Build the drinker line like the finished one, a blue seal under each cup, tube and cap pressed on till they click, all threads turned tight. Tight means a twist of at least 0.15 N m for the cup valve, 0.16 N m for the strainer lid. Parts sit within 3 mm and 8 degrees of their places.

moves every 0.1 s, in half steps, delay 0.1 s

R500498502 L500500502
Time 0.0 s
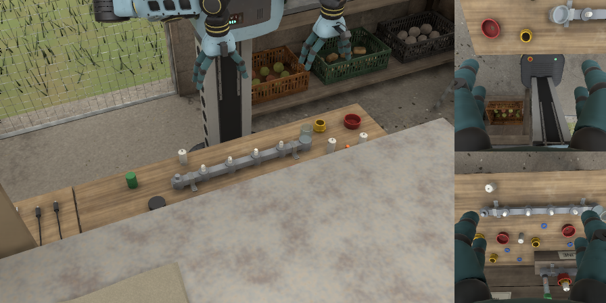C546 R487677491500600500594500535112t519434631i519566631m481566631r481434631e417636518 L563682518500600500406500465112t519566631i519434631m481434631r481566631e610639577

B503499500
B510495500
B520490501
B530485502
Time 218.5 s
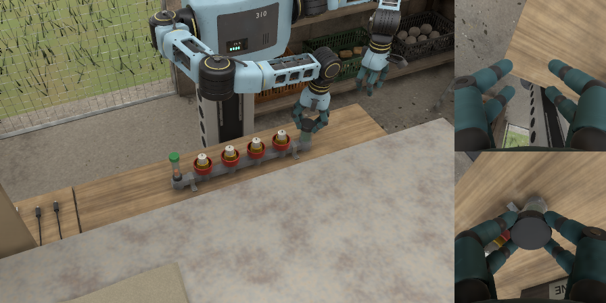C546 R552725495490599503596511474027t519479630i519522630m481523630r481478630e484664470 L604714526499600500433500426039t519528631i519473631m481473631r481527631e621666600

R490502504496500482500t499518493i502468484m502466483r502531484
R494502504496500486500i502468484m502466483r502531484
R498502502498500490500i502468484m502466483r502531484
Ri502468484m502466483r502531484
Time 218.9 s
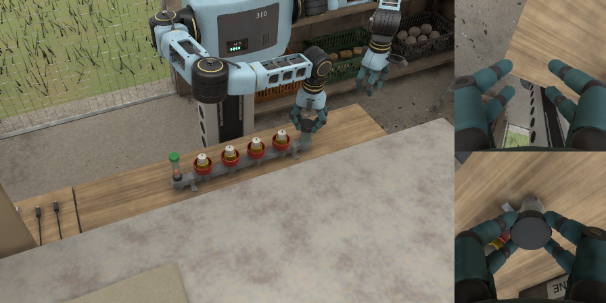C546 R551726495499600500596501473027t519479630i519522630m481523630r481478630e480663468 L603714526499600500433500426039t519528631i519473631m481473631r481527631e621666600

Ri502468484m502466483r502531484
R498500502i502468484m502466483r502532484
Ri503468484m502466483r503532484
Ri503468484m503466483r503532484
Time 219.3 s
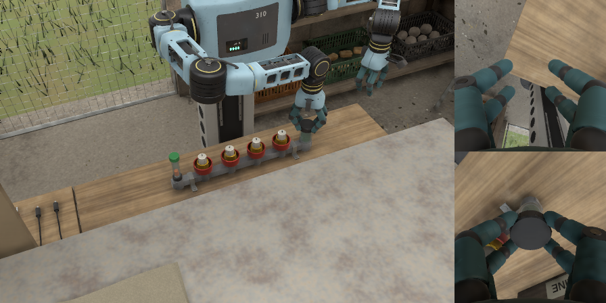C546 R552726495500600500596500473027t519479630i519522630m481523630r481478630e480664468 L603714526499600500433500426039t519528631i519473631m481473631r481527631e621666600

Ri503468484m503466483r503532484
R498498502500512500500t499521492i502465481m502463480r502535481
R498500502500534500500i502464480m502462478r502536480
R498500502500568500500i502464480m502462479r502536480
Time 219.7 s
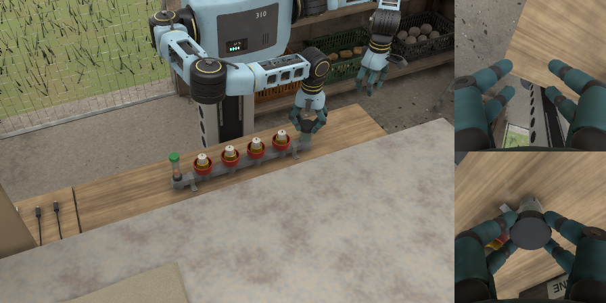C546 R552726495500600500594500467027t519479630i519522630m481523630r481478630e480664468 L603714526499600500433500426039t519528631i519473631m481473631r481527631e621666600

R498500502500600500500t499522491i503464480m502462479r503536480
R498500502500624500500i503464480m503463479r503536480
R498500502500636498500i503464480m503463479r503536480
R498500502500640498500i503464480m503463479r503536480
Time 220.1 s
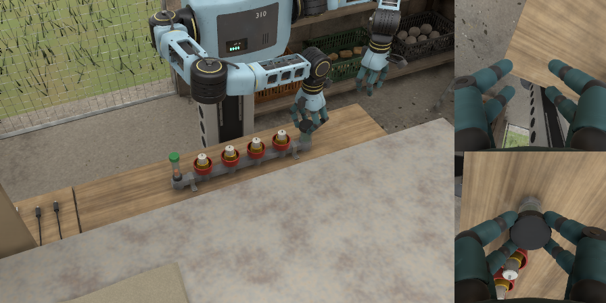C546 R552726495500600500554500416026t519479630i519522630m481523630r481478630e480664468 L603714526499600500433500426039t519528631i519473631m481473631r481527631e621666600

R498500502500640498500i503464480m503463479r503536480
R498500502502640498500i503464480m503463479r503536480
R498500502502640498500i503464480m503463479r503536480
R498500500500640500500i503464480m503463479r503536480
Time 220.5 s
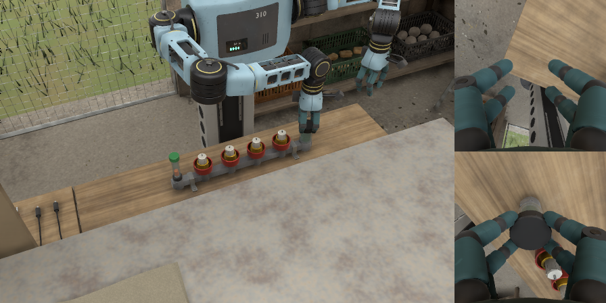C546 R552727495500600500473500404026t519479630i519522630m481523630r481478630e480664468 L603714526499600500433500426039t519528631i519473631m481473631r481527631e621666600

R498500500500640500500i503464480m503463480r503536480
R498500500500640500500i503464480m503463480r503536480
R498500500500640498500i503464480m503463480r503536480
R496500500500640498500i503464480m503463480r503536480
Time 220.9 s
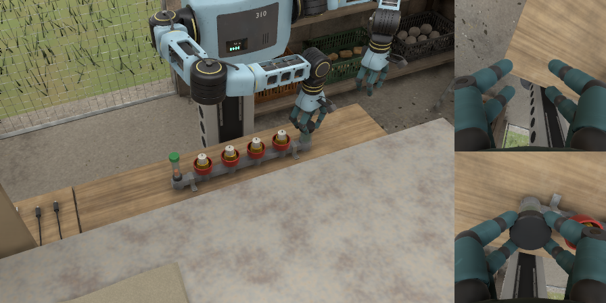C546 R552727495500600500410500456026t519479630i519522630m481523630r481478630e480665468 L603714526499600500433500426039t519528631i519473631m481473631r481527631e621666600

R496500502500642500500i503464480m503463480r503536480
R496500502500642500500i503464480m503463480r503536480
R496500502500640500500i503464480m503463479r503536479
R496500502500640500500i503464480m503463480r503536480
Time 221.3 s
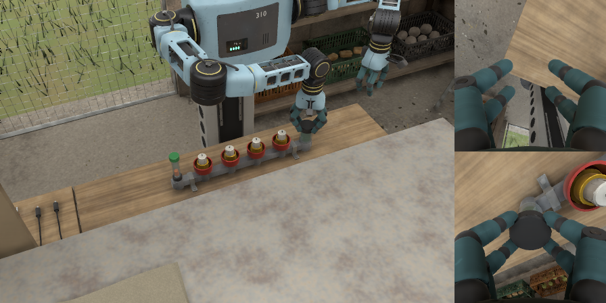C546 R552727495500600500407500538026t519479630i519522630m481522630r481478630e480665468 L603714526499600500433500426039t519528631i519473631m481473631r481527631e621666600

R496500502500640500500i503464480m503463480r503536480
R496500502500640500500t498522491i503464480m503463479r503537479e500496500
R496500502500640500500i503464480m503463479r503537479
R496500502500640500500i503464480m503463479r503537479
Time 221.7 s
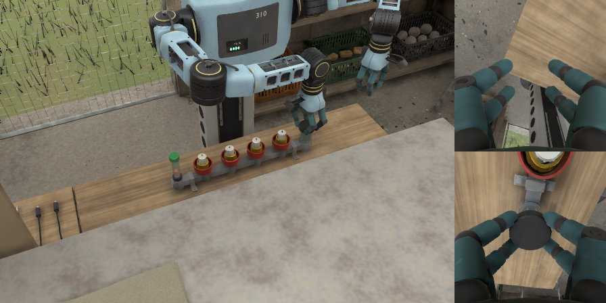C546 R552727495500600500466500594026t519479630i519521630m481523630r481478630e480665468 L603714526499600500433500426039t519528631i519473631m481473631r481527631e621666600

R496500502500640500500i503464480m503463479r503537479
R496500502500630500500i503464480m503463479r503537479
R496500502500612500500i503464480m503463479r503537479
R496500502500582500500i503464480m503463479r503537479
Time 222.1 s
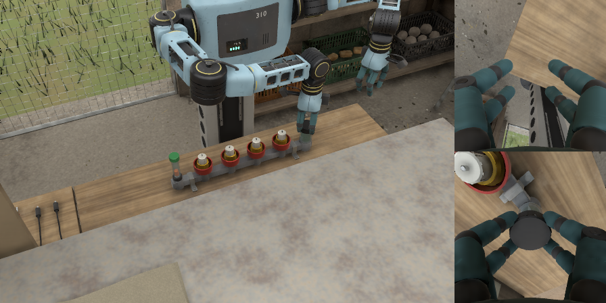C546 R552727495500600500542500591026t519479630i519521630m481523630r481478630e480665468 L603714526499600500433500426039t519528631i519473631m481473631r481527631e621666600

R496500502500546500500i503464480m503463479r503537479
Ri503464480m503463479r503537479
Ri503464480m503463479r503537479
Ri503464480m503463479r503537479
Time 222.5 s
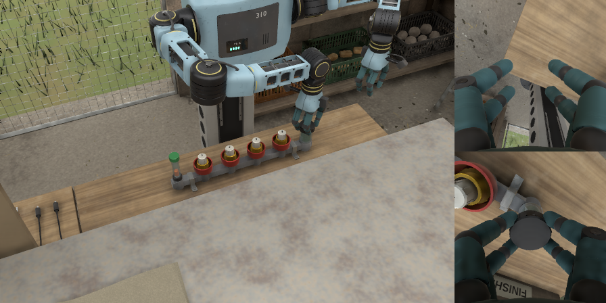C546 R552727495500600500560500580026t519479630i519521630m481523630r481478630e480665468 L603714526499600500433500426039t519528631i519473631m481473631r481527631e621666600

Ri503464480m503463479r503537479
Rt499511496i502480492m502479492r502520492
Rt500499500i500499500m500499500r500499500
R496500502500496500500t500498500i500502500m500502500r500498500
R496500502500490500500t500497500i500504500m500504500r500497500
R496500502500478500500t500494500i500507500m500506500r500494500
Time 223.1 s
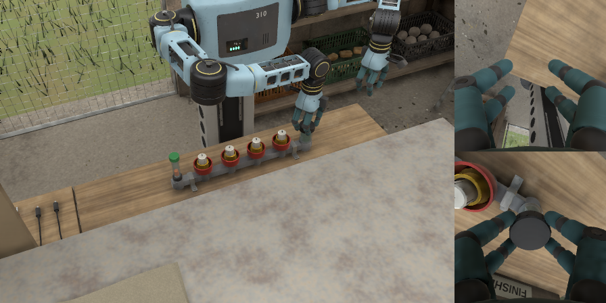C546 R551727495500600500558500581032t519476630i519524630m481526630r481475631e480665468 L603714526499600500433500426039t519528631i519473631m481473631r481527631e621666600

R498500502500460500500t500492500i500508500m500507500r500493500
R498500500500430500500t500494501i500505501m500504501
R498498500500396500500t500497501
R498498500500372500500r500499501
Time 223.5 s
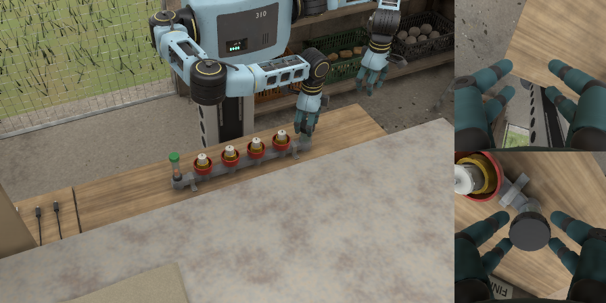C546 R551727495500600500525500597046t519468631i519531631m481532631r481469631e480665468 L603714526499600500433500426039t519528631i519473631m481473631r481527631e621666600

R498498500500358500500
R498500500500354500500r500501500
R498500500500352500500
R498500500500352500500
